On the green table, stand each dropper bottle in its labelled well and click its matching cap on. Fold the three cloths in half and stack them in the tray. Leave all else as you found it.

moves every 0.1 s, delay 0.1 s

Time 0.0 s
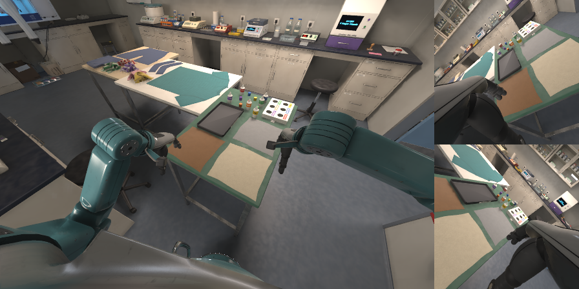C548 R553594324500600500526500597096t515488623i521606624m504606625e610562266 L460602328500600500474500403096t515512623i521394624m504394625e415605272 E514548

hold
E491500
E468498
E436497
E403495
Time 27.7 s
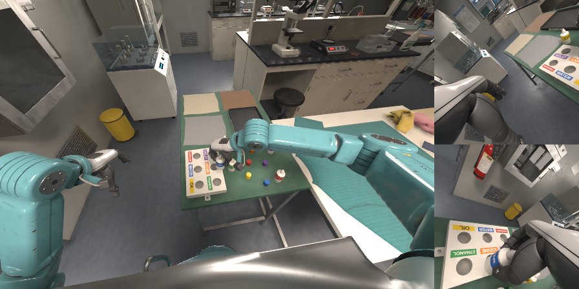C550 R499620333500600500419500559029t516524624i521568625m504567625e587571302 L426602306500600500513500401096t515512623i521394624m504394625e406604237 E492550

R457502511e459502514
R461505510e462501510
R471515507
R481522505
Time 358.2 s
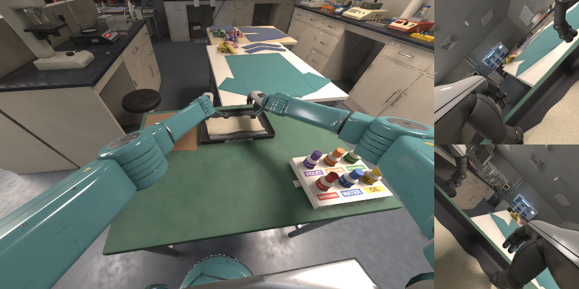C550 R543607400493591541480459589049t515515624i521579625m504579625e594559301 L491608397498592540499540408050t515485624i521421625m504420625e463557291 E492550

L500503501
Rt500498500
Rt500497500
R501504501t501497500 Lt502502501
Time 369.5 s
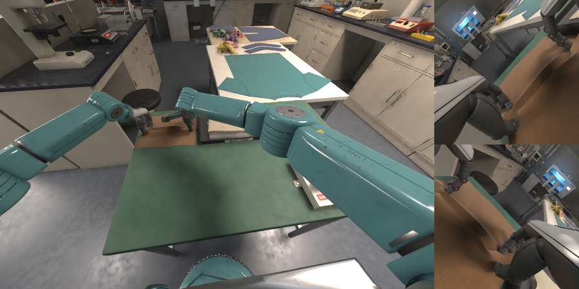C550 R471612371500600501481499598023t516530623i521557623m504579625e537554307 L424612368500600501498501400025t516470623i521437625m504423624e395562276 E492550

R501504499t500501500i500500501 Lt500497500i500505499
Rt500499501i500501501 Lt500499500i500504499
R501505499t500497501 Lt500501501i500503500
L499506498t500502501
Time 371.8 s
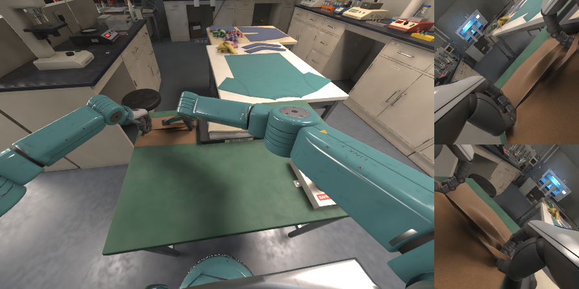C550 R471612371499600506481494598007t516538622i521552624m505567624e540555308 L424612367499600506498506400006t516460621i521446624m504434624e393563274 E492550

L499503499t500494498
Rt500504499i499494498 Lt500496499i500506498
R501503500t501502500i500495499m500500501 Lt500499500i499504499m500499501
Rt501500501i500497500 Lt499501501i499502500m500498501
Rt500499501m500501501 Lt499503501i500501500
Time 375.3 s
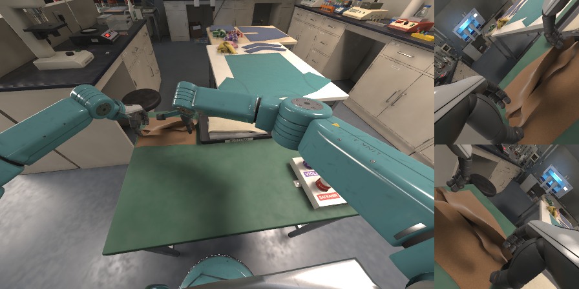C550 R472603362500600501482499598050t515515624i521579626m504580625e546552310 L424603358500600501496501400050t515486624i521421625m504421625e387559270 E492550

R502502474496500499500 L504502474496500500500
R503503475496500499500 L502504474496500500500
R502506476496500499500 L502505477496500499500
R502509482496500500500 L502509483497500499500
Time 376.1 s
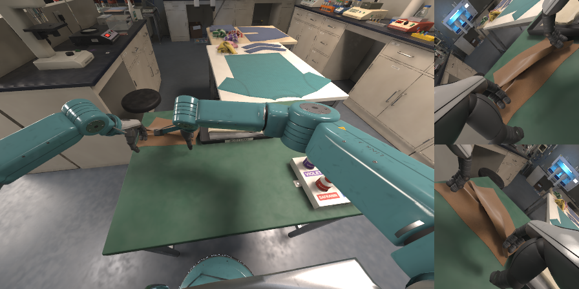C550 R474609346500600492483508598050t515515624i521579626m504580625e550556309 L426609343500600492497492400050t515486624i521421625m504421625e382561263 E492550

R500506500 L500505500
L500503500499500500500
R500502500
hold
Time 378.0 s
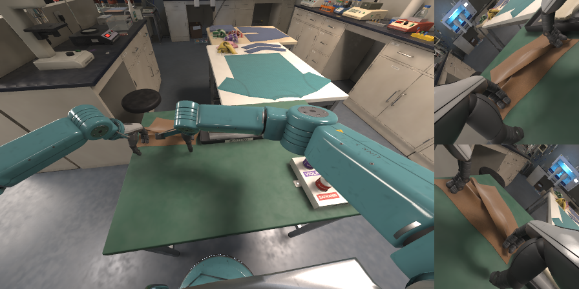C550 R474611346500600492483508598050t515514624i521579626m504580625e550557309 L426611343500600492497492400050t515486624i521421625m504421625e382561263 E492550

R501502494 L500502494m501500500
R501502492 L501502491
R501501490m500499500 L501502489
R502501488 L501502488
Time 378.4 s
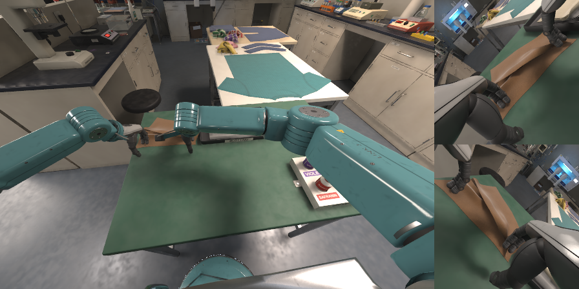C550 R474610344500600493483507598051t515514624i521579625m503581626e551557309 L426611340500600492497492400052t515486624i521419625m505420625e381561261 E492550

R502501488m501498499 L502501487i500503500
R502501487m501498499 L502501486m500501500
R502501486m501498499 L502501486i500504500
R502500486 L502501486m499502501
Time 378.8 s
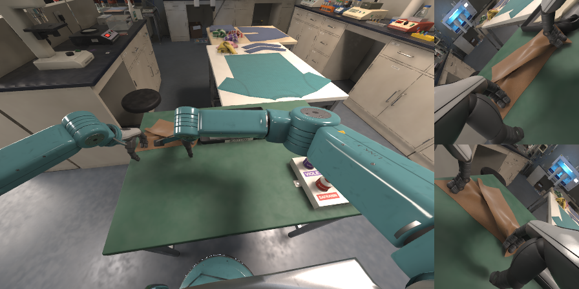C550 R474611338500600492483508598050t515514624i521579625m504580625e552558309 L427611335500600492497492400051t515486624i521419625m505420625e379561258 E492550

R502500487 L501501486
R502500487m500499500 L501501486
R502501487 L502501486i501500500
R502501487 L502501486i500499500
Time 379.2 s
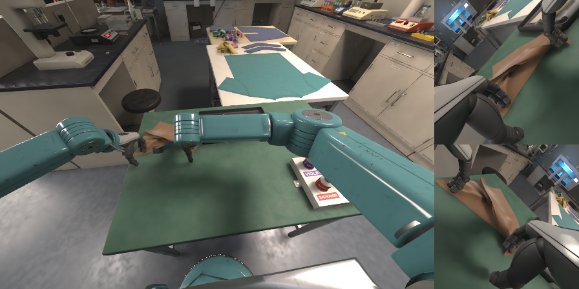C550 R475611333500600492483508598050t515514624i521579625m504579625e554559309 L428611330500600492497492400050t515486624i521423625m504419626e377561255 E492550

R502501488 L502501487i500498500m500503499
R502501490m500500501 L501501489m500504499
R501501492 L501501491
R500501493 L501501493m501502499
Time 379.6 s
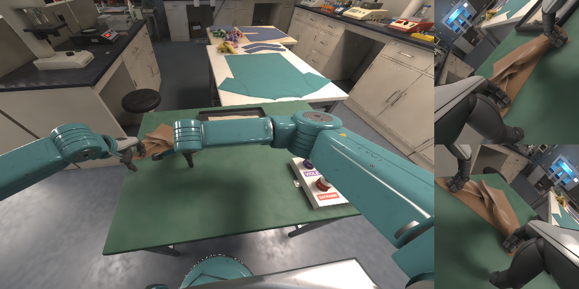C550 R476611328500600492483508598050t515514624i521579625m504579626e554560309 L428611325500600492497492400050t515486624i521421625m504421625e375560252 E492550

R501501494 L501501494
R500501495 L500501496
R500501497m499498499 L500501497m500498500
Li500502500
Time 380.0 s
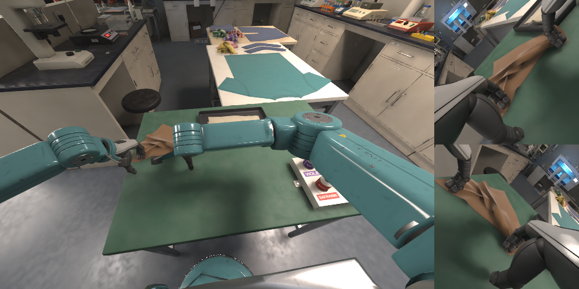C550 R476611326500600492483508598051t515514624i521579626m504581626e554560309 L429611323500600492497492400050t515486624i521419625m505423625e375560251 E492550

R500501499 Li500503500
Rm500498499 Li500504500m500499501
hold
Rm501498500 Li500504500
Li500504500
L500500500t500497500i500504500m500503500
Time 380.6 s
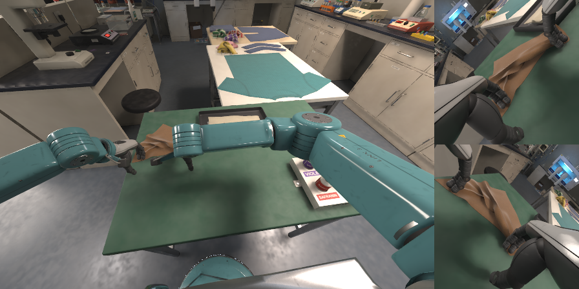C550 R476611326500600492483508598050t515514624i521579626m504579625e554561309 L429611322500600492497492400050t515486624i521421626m504421625e375560251 E492550

L500499500t500495500i500506500m500505500
L500497500t500499500i500501500m500501500
L500493501501501500500t500495500i500503500m500501500
L500489501502501500500t500499500i500501500m500501500
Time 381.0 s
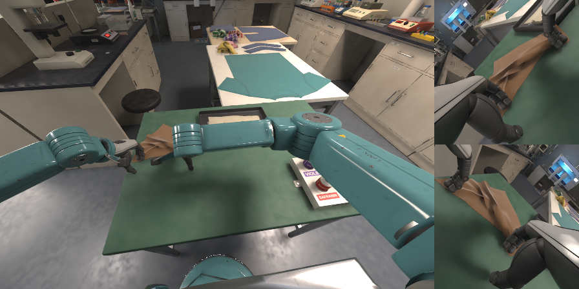C550 R476611326500600492483508598050t515514624i521579626m504579625e554560309 L429610322500600492496492400044t515483624i521424626m504423625e375560251 E492550

L500486503502501500500t500497500i500504500
L500484506502501500500t500491499i500508499m500505499
L501486511502503500500t500499500i500499500m500501500
Rm501500500 L502489515502506500500i500497500
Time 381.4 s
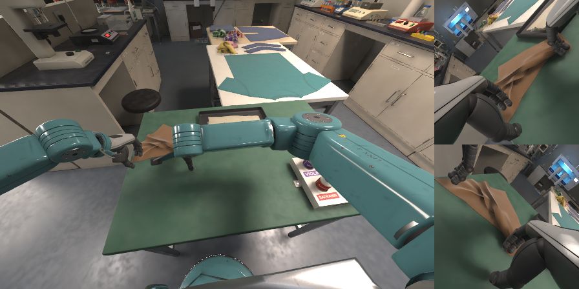C550 R476611326500600492483508598050t515514624i521579626m504579625e554560309 L429604325500600495494495400033t515477624i521430625m504427625e374558252 E492550

L503493520502508499500
L503495524502509499500
L503498526503509500500t500501500
L503498526503509500500t500501500
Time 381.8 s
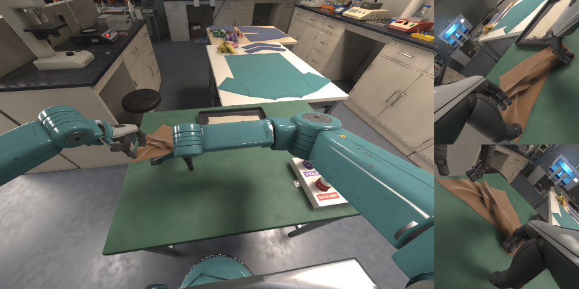C550 R476611326500600492483508598050t515514624i521579626m505579625e554560309 L430602334500600498482498402039t515480624i521426625m504426625e377558257 E492550

Ri500500499 L503498526503509499500
L503498526502509499500
Rm500500501 L503500526502509500500
L504501525503509500500
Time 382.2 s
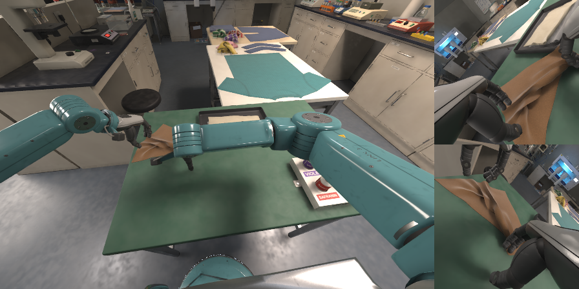C550 R476611326500600492483508598050t515514624i521579625m505579625e554560309 L432601345501600500469501405040t515480624i521426625m504426625e381559263 E492550

L503505521502507500500
R500501500i500500501 L502510516501506500500
L502514512
Rm499501500 L501517508
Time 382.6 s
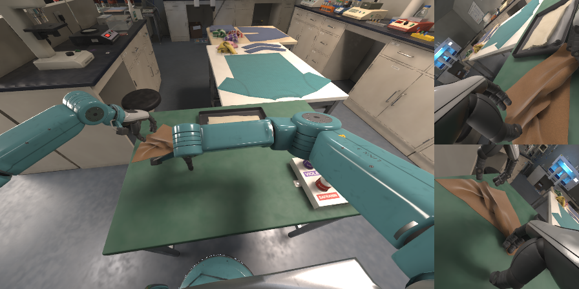C550 R476611326500600492483508598050t515514624i521579625m504579626e554560309 L433605353501600502460502408040t515480624i521426625m504426625e385561268 E492550

L501516504500501500500e503503502
L500513502
L501508502
Rm500501500 L501506501
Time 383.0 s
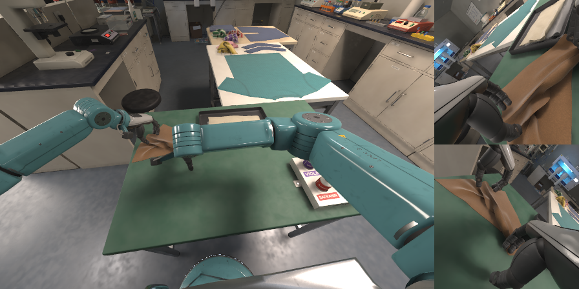C550 R476611326500600492483508598050t515514624i521579626m504579625e554561309 L433610354501600502460502409040t515480624i521426625m504426625e387562269 E492550

hold
hold
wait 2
L500501500
L500502500
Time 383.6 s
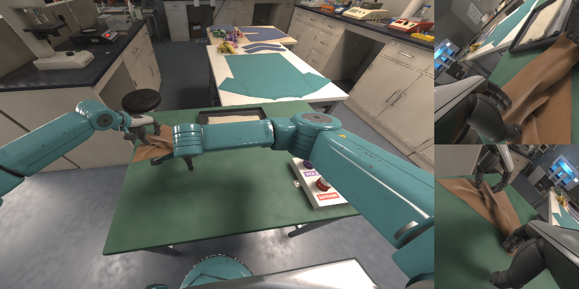C550 R476611326500600492483508598050t515514624i521579626m504579625e554561309 L433611354501600502460503409040t515480624i521426625m504426625e387562269 E492550

Rm501501500 L500503500
hold
L500502501
hold
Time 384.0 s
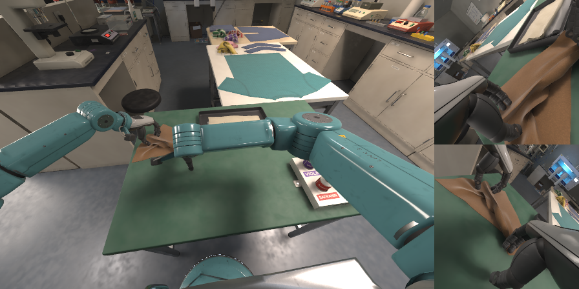C550 R476611326500600492483508598050t515514624i521579626m505579625e554561309 L433612354501600502460503409040t515480624i521426625m504426625e387563269 E492550

L500501500
hold
Rm500501500
hold
Ri500501500 Lt500498500i500503500m500503500
Rm499501501 L500501500501500500500t500492500i500509500m500508500
L500501500502500499500t500494500i500507500m500506500
L500501500502500499500t500492499i500504499m500502499
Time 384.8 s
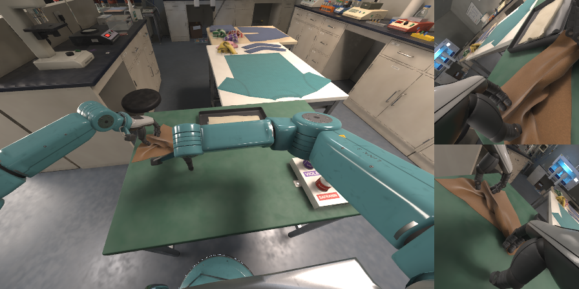C550 R476611326500600492483508598050t515514624i521579626m504579625e554561309 L433612354501600503460503409032t515478624i521431626m504431625e387563268 E492550

L500502500502500499500t501485497i500507498m500504499
L500502500503500499500t501481495i499509497m500505498
Rm500501500 L500501500503500499500
L500500500502500499500t501490497i500506498m500504499
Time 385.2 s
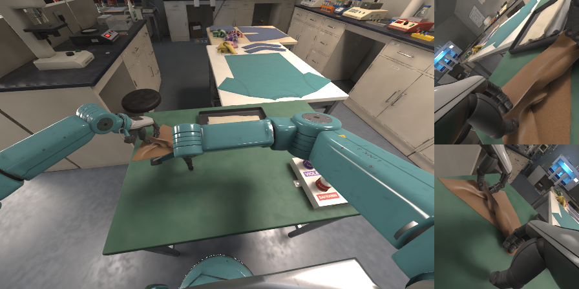C550 R476611326500600492483508598050t515514624i521580626m504579626e554561309 L433612354503600506460507409011t516463621i521439623m505436624e386564267 E492550

Ri500499500 L500500500502500499500i500504500m500503500
L500501500t500498500
L500502500t500498500i500503500m500503500
Lt500496500i500504499m500503500
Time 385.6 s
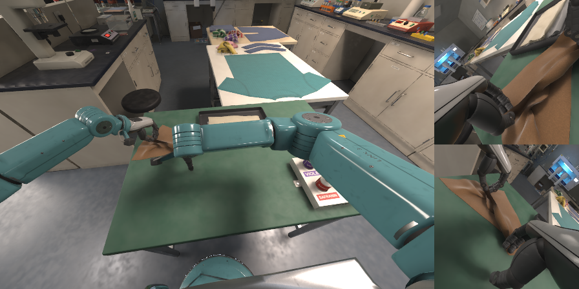C550 R476611326500600492483508598050t515514624i521579626m504579625e554561309 L433612354504600509460509409002t516458620i521443623m505439623e386564266 E492550

Li500505499m500503500
Ri499500500m501501500 Lt500497500i500504499
Lt500500501i500503500
Lt500502501i500501500m500500501
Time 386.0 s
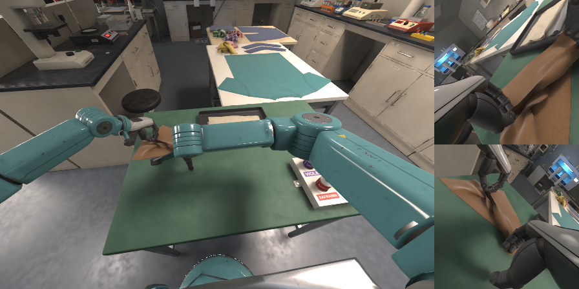C550 R476611326500600492483508598050t515514624i521579625m504579625e554561309 L433612354504600509460509409000t516458622i521443624m505442624e386564266 E492550

Lt499504501
Lt500501500i500502499m500501500
Lt500498500i500504499m500502500
Ri500501500m500501501
hold
Lt500497499i500504499m500502499
Ri501501499 Lt500496499
Rm500501500
hold
Li499505499
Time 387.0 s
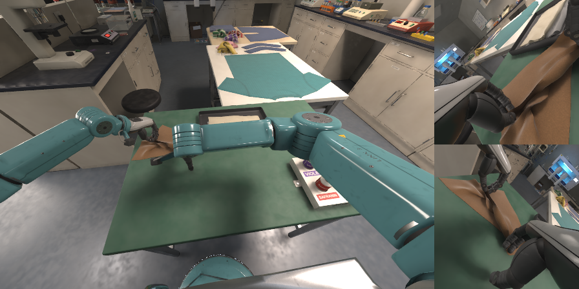C550 R476611326500600492483508598050t515514624i522580625m504579626e554561309 L433612354504600509460509409000t516458622i521444625m505444624e386564266 E492550

Ri499499501m499501500 Lm500502500
hold
R500499500 L499499500t500495499i500505498
R500496500m500501500 L499497499m500502499
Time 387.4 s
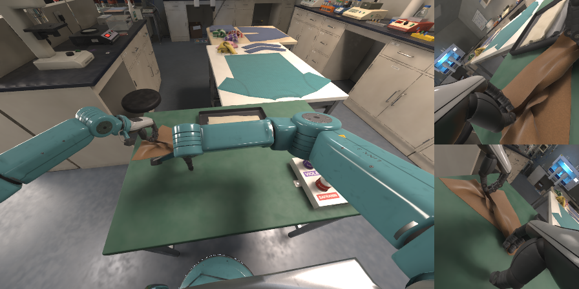C550 R476611326500600492483508598050t515514624i521579626m504580625e554560309 L433612354504600508460509409000t516459623i521444625m505444624e385564266 E492550

R500492500500499500500 L500493499500499500500i500506498
R499488500501499500500m501500500 L500488498500498500500m500502499
R499484499502499500500m500499500 L500484497500498501500t500495498
R499481499502498500500m500499500 L499482496500497501500m500502500
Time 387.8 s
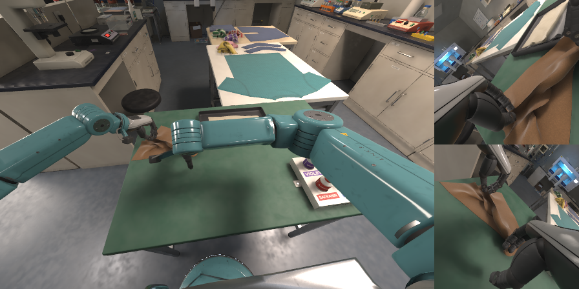C550 R476606326500600493481507598050t515514624i521579626m504580625e554558309 L433608353503600508462509408000t516458623i521444625m504445624e385563265 E492550

R500481499502499500500 L499480494500496501500t500494498
R501482500 L499480493500496500500
R501481500502499500500 L499481492500496500500
R501482501502499500500 L498481492500495500500
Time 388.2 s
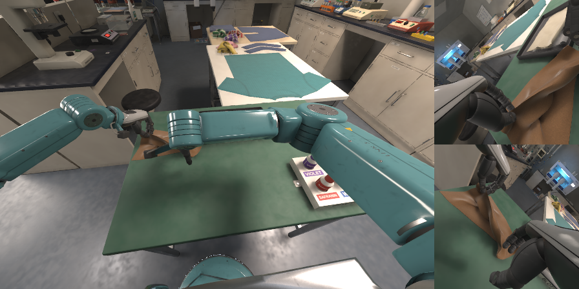C550 R476598326500600496480504598050t515514624i521579626m504580625e554555310 L433600350502600509467509406000t516458623i521444625m504446624e382560264 E492550

R502483501e501488503 L499481491500495500500
R501482501502500500500 L499481491500495500500
R501482501 L498482491499495500500
R501482500502499500500 L499481491499495500500
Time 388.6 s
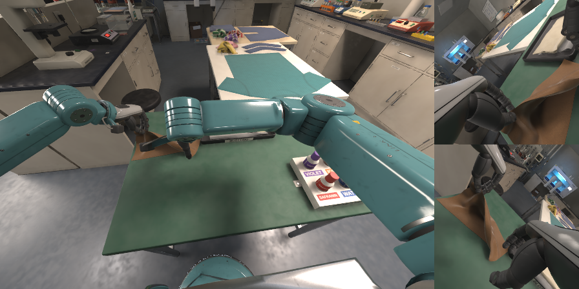C550 R477591326500600499480501598050t515514624i521579626m504580625e554550311 L432592347501600509474509404000t516458623i521444625m504446624e380557263 E492550

R502483500 L500481491500495500500
R502483501502499500500 L499481491500495500500
R501483502502500500500 L499482490500495500500
R501483502502500500500 L499482490500495500500
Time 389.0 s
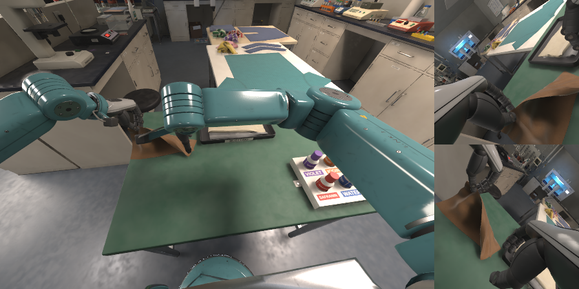C550 R477583326500600501479499598050t515514624i521579626m504580625e555547312 L432584343501600509481509402000t516458623i521444625m504446624e379554262 E492550

R501483502502500501500 L500483489500494500500e497490498
R501483502502499501500 L501482488500493500500e497489499
R501484503502499500500e502482501 L501483488500493500500
R501484503502499500500e502476501 L500484489499494500500
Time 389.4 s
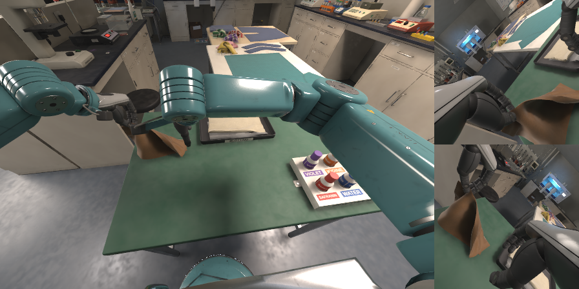C550 R478577327499600504478496597050t515514624i521579626m504580625e555542312 L432577338500600509490509401000t516458623i521444625m504446624e378550261 E492550

R501483503502500500500e503479501 L500483489499494500500
R502484503502500500500 L501483488500494500500
R502486503502500500500 L501485490500495500500
R501489502 L500488492500496500500i499507498
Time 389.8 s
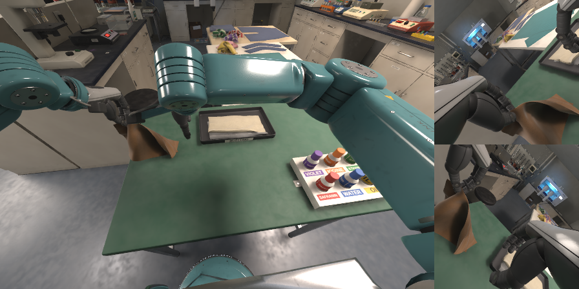C550 R478570329499600507477493597050t515514624i521579626m504580625e556535312 L432570333499600509499509400000t516458623i521444625m504446624e377547261 E492550

R500492501 L501492494500497500500
R500495502501500500500 L501495496
Lt500493498m500502500
L500499500
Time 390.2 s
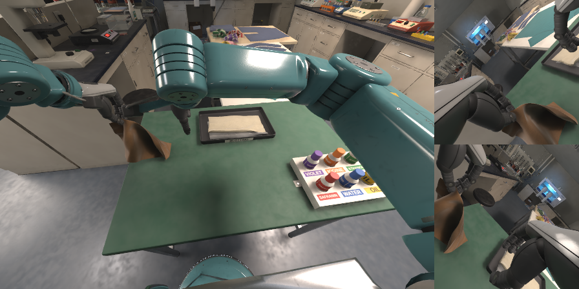C550 R478567329499600508477492597050t515514624i521579626m504580625e556534312 L432567331499600509501509400000t516459623i520445625m504447624e377546262 E492550

Lm500502499
Li500508497
Lt500492497
hold
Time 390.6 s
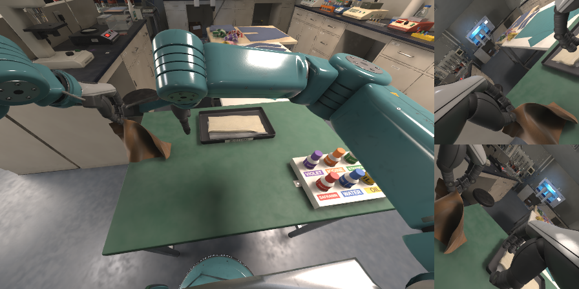C550 R478567329499600508477492597050t515514624i521579626m504580625e556534312 L432567331499600509501509400000t516458623i521444625m504447624e377546262 E492550

hold
L500500500500499500500
hold
hold
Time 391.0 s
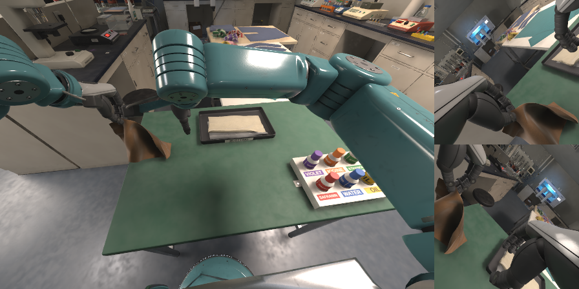C550 R478567329499600508477492597050t515514624i521579626m504580625e556534312 L432567331499600509502509400000t516458623i521444625m504447624e377546262 E492550

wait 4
R501500500 L500498500
R503499500 L501496500
R506499500 L503492500501500500500
R508499500 L504489500502500500500
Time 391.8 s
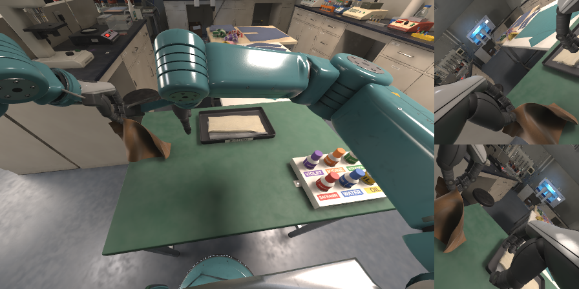C550 R480567329499600508477492597050t515514624i521579626m504580625e558534312 L432565332499600509502509400000t516458623i521444625m504447624e378546263 E492550

R511499500501499501500 L505484500503500500500
R515498501 L507480500504500501500
R518498501501500500500 L510478499504500501500
R521499501501500500500 L513479498504500501500
